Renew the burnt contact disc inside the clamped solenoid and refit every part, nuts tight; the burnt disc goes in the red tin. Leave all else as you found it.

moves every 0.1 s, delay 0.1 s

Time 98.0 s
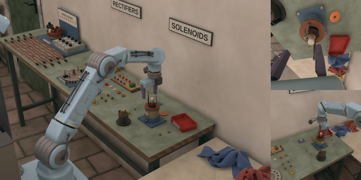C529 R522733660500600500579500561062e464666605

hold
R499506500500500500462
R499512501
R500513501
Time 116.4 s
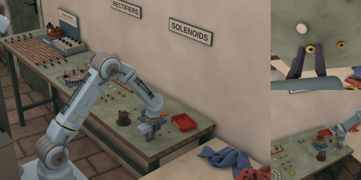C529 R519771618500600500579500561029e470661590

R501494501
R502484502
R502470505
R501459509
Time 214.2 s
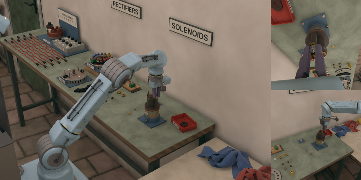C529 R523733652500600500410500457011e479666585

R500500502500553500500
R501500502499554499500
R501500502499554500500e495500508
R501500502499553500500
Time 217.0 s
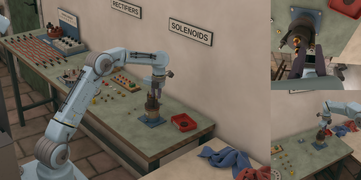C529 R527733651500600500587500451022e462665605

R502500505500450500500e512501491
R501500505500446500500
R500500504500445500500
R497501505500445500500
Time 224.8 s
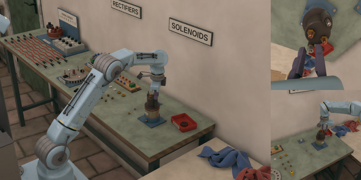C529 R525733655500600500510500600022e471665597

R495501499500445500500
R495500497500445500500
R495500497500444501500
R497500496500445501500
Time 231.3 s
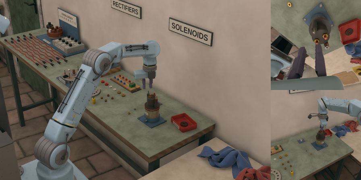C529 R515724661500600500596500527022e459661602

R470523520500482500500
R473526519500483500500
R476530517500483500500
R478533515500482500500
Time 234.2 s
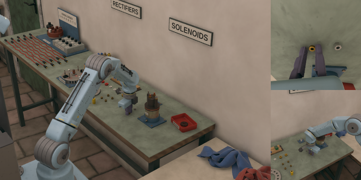C529 R491770677500600500557500582015e459674617

R500500499500500500494
hold
hold
R500500500500500500504
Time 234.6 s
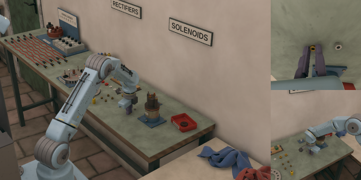C529 R491770677500600500557500582013e459674617

hold
hold
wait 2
R500489500500495500500
R500476500500488500500
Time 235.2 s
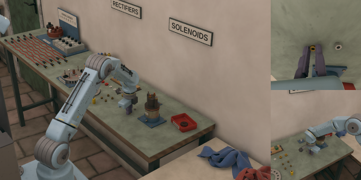C529 R491770677500600500557500582013e459674617

R501462500500479500500
R504454499500472500500
R507452497500469500500
R510453496500467500500
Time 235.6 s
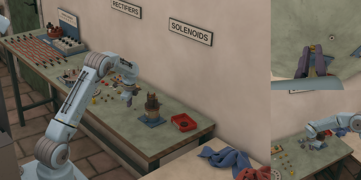C529 R492756676500600500532500595013e459668611

R515456493500466500500
R520461491500466500500
R527465488500466500500
R531471486499467500500
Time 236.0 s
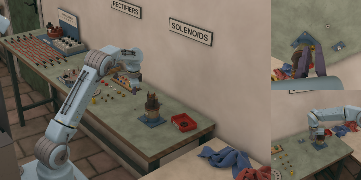C529 R498736673500600501481499598013e461663604

R533480485499472500500
R530490487500479501500
R522498491500485500500
R512504495500492500500
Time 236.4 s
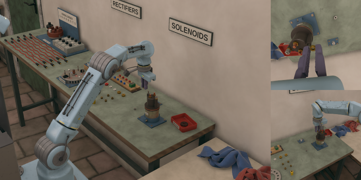C529 R511727667500600500444500583013e467665600

hold
R501502500
hold
hold
hold
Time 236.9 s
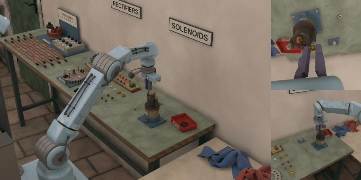C529 R514728666500600500438500578013e469666599

R500501500
R500503500
R500504500
R500505500
R500505500
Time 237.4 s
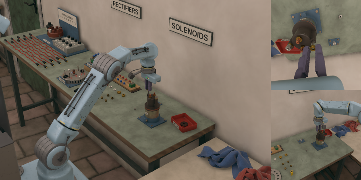C529 R514729666500600500438500578013e469666599

R500505500
R500505500
R500505500e504501497
R500505500
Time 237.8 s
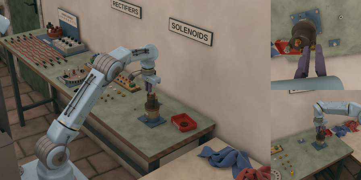C529 R514731666500600500438500578013e470666599

R500505500
R500505500
R500505500
R500505500
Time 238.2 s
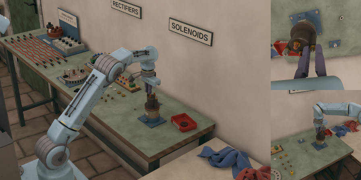C529 R514733666500600500438500578013e471667599

hold
R500501500
hold
hold
R500501500500500500510
R500501500500500500508
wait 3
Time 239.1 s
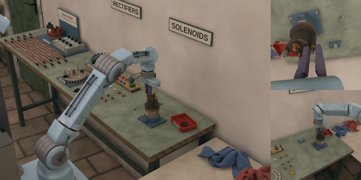C529 R514734666500600500438500578013e471667599

hold
hold
hold
R499494500500497500500
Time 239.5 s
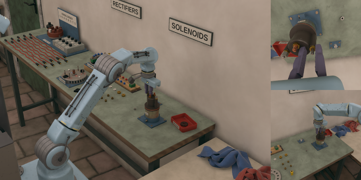C529 R514735666500600500438500578021e471667599

R498483501500494500500
R496475504500490500500
R493473507500486500500
R489482510500483500500
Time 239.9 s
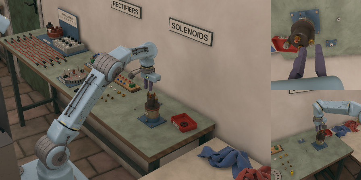C529 R513727667500600500429500571021e470666599

R485498515500482500500
R482517519500478500500
R480532521500472500500
R480541519500467500500
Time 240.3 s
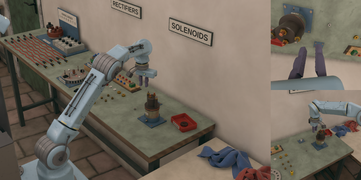C529 R506729674500600500411500545021e468667602

R482545518500466500500
R484547516500467501500
R486547514501468501500
R488543511501473500500
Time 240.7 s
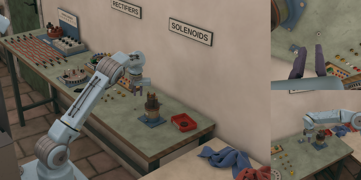C529 R499748682500600499400500497021e471674608

R492535507500480500500
R496525504500488500500e508513504
R499516501
R500507500501499500500
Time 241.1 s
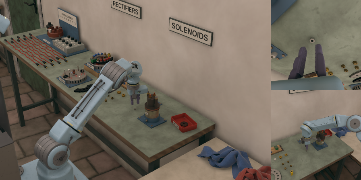C529 R496762684500600500404500471021e475681611

hold
R500501500500500500500
hold
R500500500
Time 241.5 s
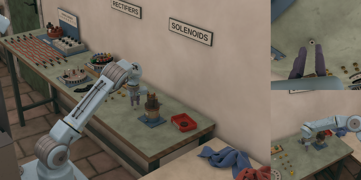C529 R496764684500600500405500470021e475682611

R501503499500501500500
R501510500500502500500
R500514500500502500500
R499513500
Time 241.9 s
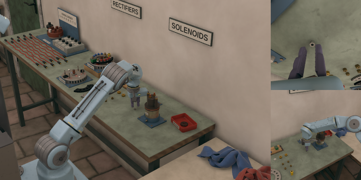C529 R496766684500600500404500472021e476683612

R500509500500501500500
R502508501
R502505501
R501502500
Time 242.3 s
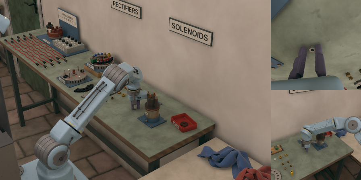C529 R496770685500600500404500473021e477685613

hold
hold
R500500500500500500488
R501500500
hold
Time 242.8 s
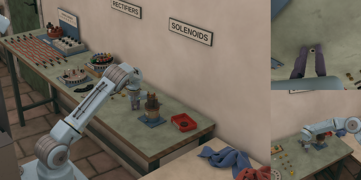C529 R497771685500600500404500473015e477686613

hold
R500500500500500500495
hold
hold
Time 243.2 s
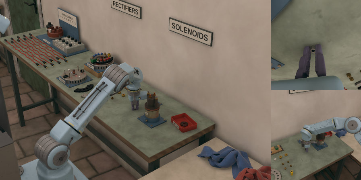C529 R497771685500600500404500473011e477686613

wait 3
R500489500500497500500
R500477499500493500500
R501466498500488500500
R502462498500484500500
